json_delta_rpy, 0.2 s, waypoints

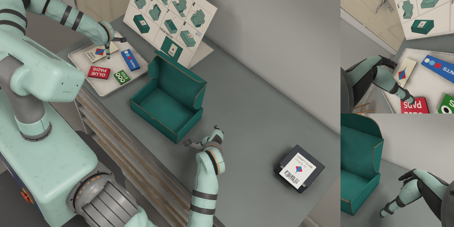R 466 -196 125, 13 51 -85, 99 0 15, 61, tips 13 -10 103, 13 89 104, 5 37 62. L 479 377 97, 0 0 -100, -46 -89 0, 81, tips 13 11 103, 18 -89 104, 4 -90 105. Base. Camera -15 -462 1110, 39 36 -85, 72 -69 4

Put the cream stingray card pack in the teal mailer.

{"right": {"position": {"x": 0.0, "y": 0.0, "z": -0.1}, "grip": 0.76, "thumb": {"thumb_x": -0.3, "thumb_y": 0.8, "thumb_z": 0.1}, "index": {"index_x": 0.1, "index_y": 0.0, "index_z": 0.0}, "middle": {"middle_x": 0.0, "middle_y": 0.0, "middle_z": -0.1}}, "left": {"position": {"x": 9.5, "y": 39.3, "z": -3.6}, "rotation": {"roll": 0.2, "pitch": 0.1, "yaw": 9.0}, "thumb": {"thumb_x": 0.2, "thumb_y": -0.6, "thumb_z": 0.2}, "middle": {"middle_x": 0.0, "middle_y": -0.1, "middle_z": -0.1}}}
